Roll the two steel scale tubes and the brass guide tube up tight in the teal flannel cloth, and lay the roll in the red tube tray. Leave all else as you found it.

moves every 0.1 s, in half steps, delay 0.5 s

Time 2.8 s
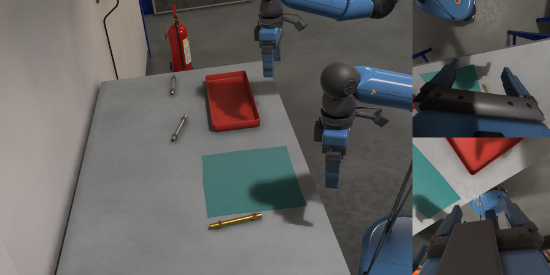C535 R531664567500600500531500595094e607627581 L554678461500600500469500405094e625644487

hold
B501500501
B504500504
R500500500 B509500507
B514500510
B517501514
B521501517
B525500519
B528500522
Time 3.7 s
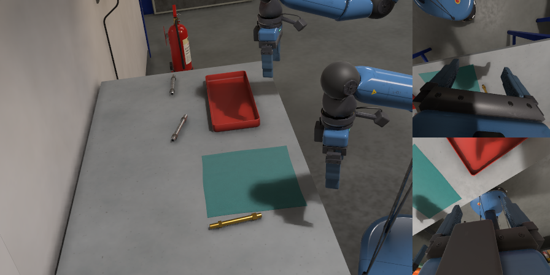C535 R530664566500600500530500595094e606627580 L553678461500600500470500405094e625644487

B529501524
B532502526
B534501528
B536501529
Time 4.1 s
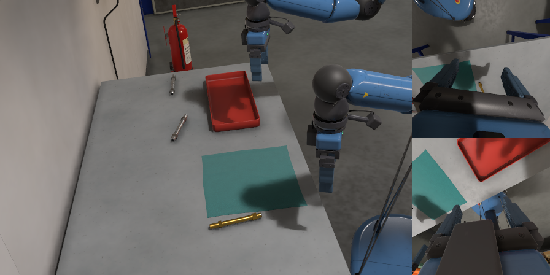C535 R518664562500600500525500597094e593627580 L547679458500600500475500403094e617644488

B536501529
B536502529
B536502529
B535501528
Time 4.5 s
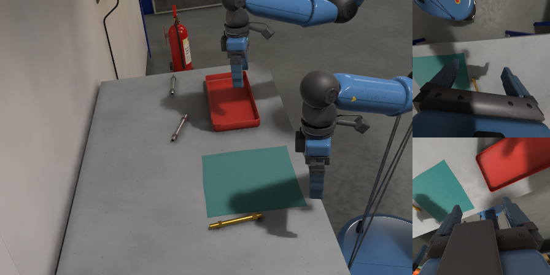C535 R503664554500600500517500598094e576627578 L540678453500600500483500401094e607644488

B533501527
B531501525
B530501523
L502498500 B527501521
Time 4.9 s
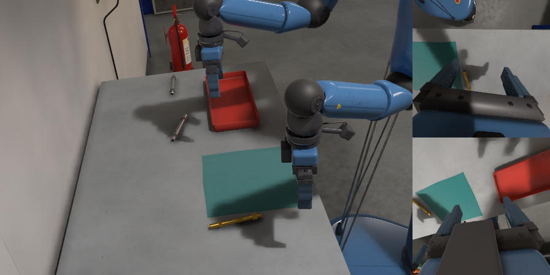C535 R485664544500600500508500600094e556627574 L532679446500600500492500400094e596644488

B523501519
B519500516
B516500513
B512500509
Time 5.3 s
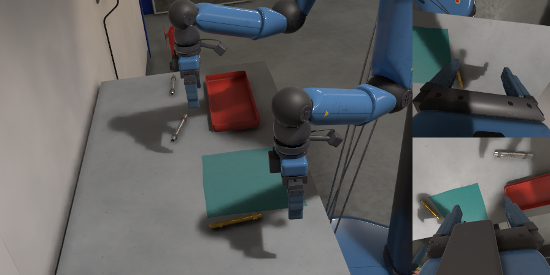C535 R473664534500600500501500600094e543627571 L526679440500600500499500400094e588644487

B507500506
hold
hold
hold
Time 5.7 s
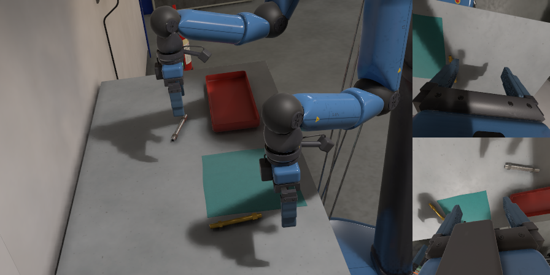C535 R463664526500600500495500600094e529627566 L522679435500600500505500400094e580644485

hold
hold
hold
hold
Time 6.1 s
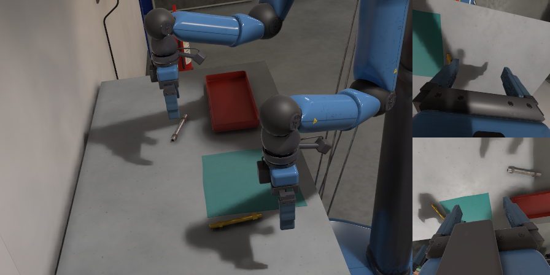C535 R461664524500600500494500600094e527627565 L521679434500600500506500400094e578644485

R500508500e500508500 L500508500e500510500
R502524501e500524500 L502524501e500524500
R502538501e500538500 L502538501e500536500
R500544500e500542500 L500544500e502542501
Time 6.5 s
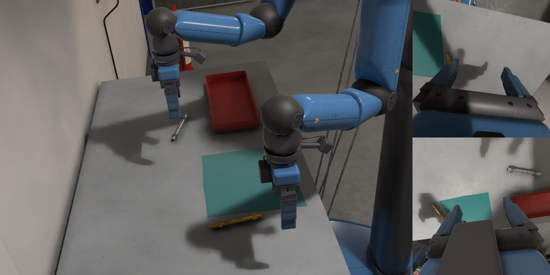C535 R462664524500600500494500600094e527627565 L521678434500600500506500400094e578644485

R498542499e500542500 L500542500e500542500
R500532500e498538499 L500532500e498540499
R500516500e498524499 L500516500e498524499
L500504500
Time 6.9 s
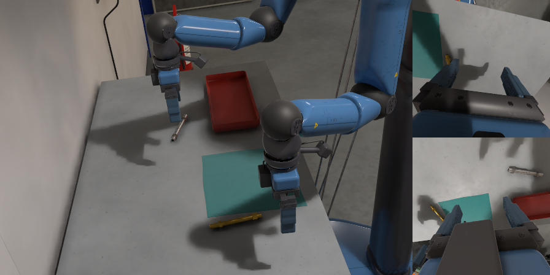C535 R462668525500600500494500600094e527629565 L521682434500600500506500400094e578647485

hold
hold
hold
R497504520500492500500 L487502513500498500493
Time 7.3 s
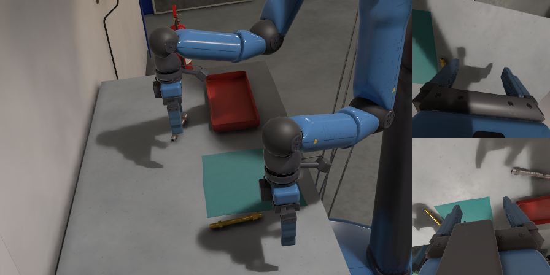C535 R461677524500600500494500600094e527639565 L521691434500600500506500400094e578657485

R494508542500484500492 L472506526500496500478
R489512568500476500500 L455510540500492500500
R488514587500468500487 L442512552500490500462
R486518597500466500500 L433514560500488500500
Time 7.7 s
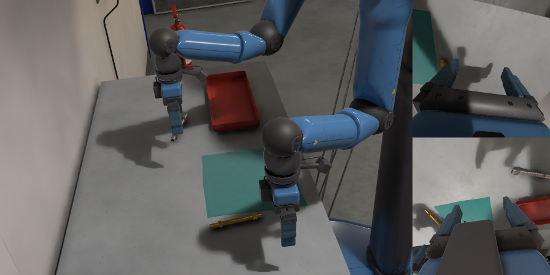C535 R461676524500600500494500600094e527639565 L521691434500600500506500400094e578657485

R486516599500464500482 L431514561500488500462
R484516596500464500500 L434514558502488501500
R486518597502464501494 L440512552501490503485
R486516599502464501500 L452510541499492502500
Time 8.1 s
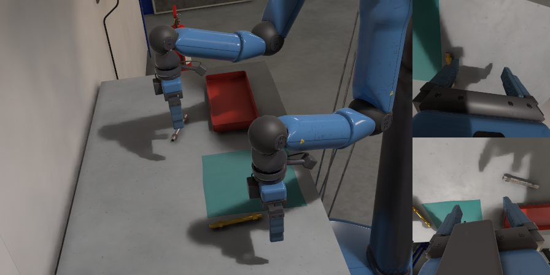C535 R459679538500600500476500597094e529642572 L512693443500600500511500401080e577657484

R486516599500464500495 L469506528500494500500
R486516597500464500500 L485502514
R486516597502464501494
R486516599502464501500 L500500500
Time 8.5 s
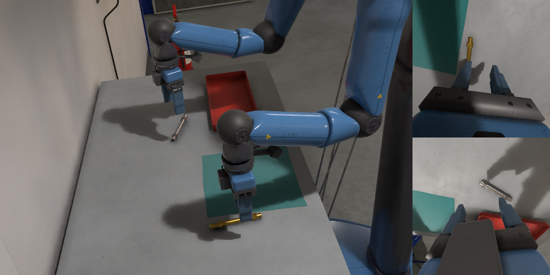C535 R456683561500600500450500587070e530645581 L497696456500600500520500402036e570656482

R484516598502462501495
R484516596502462501500
R486516597502464501495
R486516599500464500500
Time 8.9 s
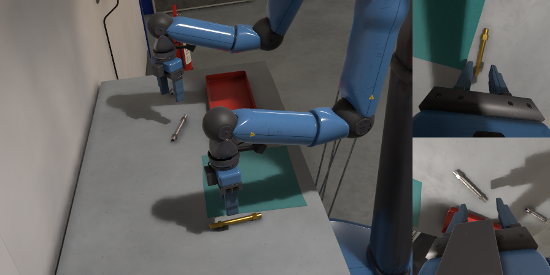C535 R453687583500600499428501569059e530646589 L493697460501600500523499403036e567656482

R486516599499464502494
R486516599501464503500
R486516597502464501495
R487514595502464501500
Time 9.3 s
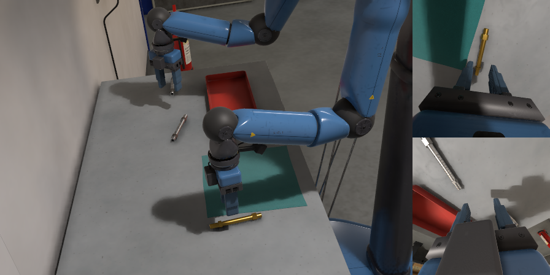C535 R449691605500600500411500546049e528645597 L493697459501600500523500403036e567656482

R485514588502466501500
R489510568500474500500
R493506546500484500500
R497502522502492501500
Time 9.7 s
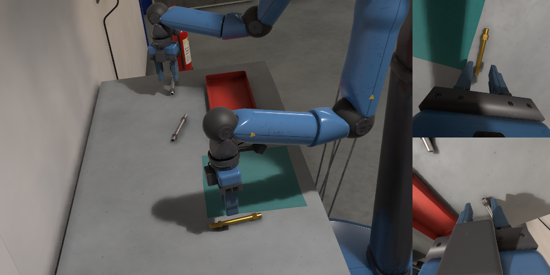C535 R446695627500600500402500519038e523641607 L493697459500600500523500403036e567656482

R501500504502498501503
hold
hold
hold
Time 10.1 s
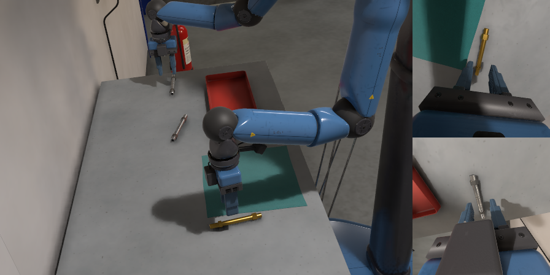C535 R443697643500600499400500499038e518635614 L493697460501600500523500403036e567656482

R500500500500500500495
hold
hold
R506514502500500500490
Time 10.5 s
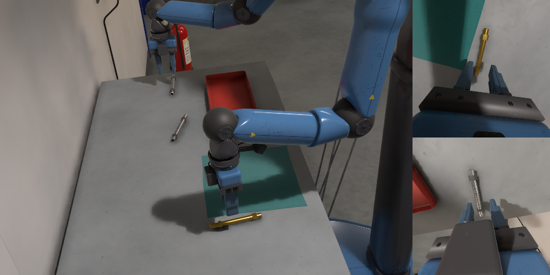C535 R443697643500600500400500498041e518635614 L493697459501600500523500403036e567656482

R511532504500502500500
R513546505
R509550503500502500500
R506544502
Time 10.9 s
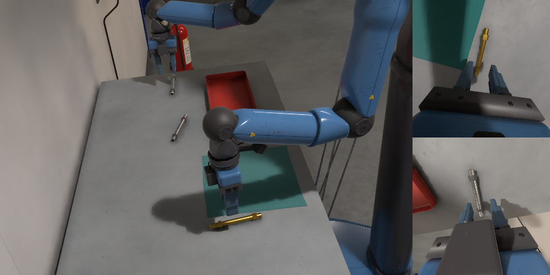C535 R443697643500600500400500498036e518635614 L493697459501600500523500403036e567656482

R502534501
R500520500
hold
hold
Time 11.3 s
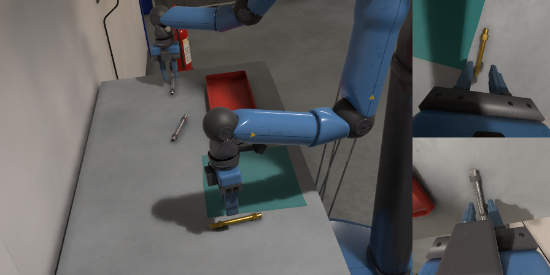C535 R446707644501600500400501499030e519636615 L493697459500600500523500403036e567656482

R500498500499500502470
hold
hold
hold
